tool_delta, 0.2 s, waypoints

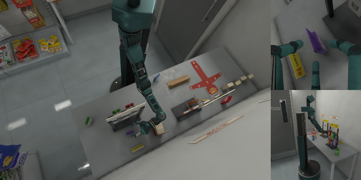R 67 1126 74, -67 70 -24, 40 62 68, 66, tips 0 -41 152, 36 21 152, -35 20 152. Base. Camera 1226, 6 94 35, 100 -7 0

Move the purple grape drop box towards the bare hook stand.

R499499528500500500499t500501500i500500501m501500500 B500500500
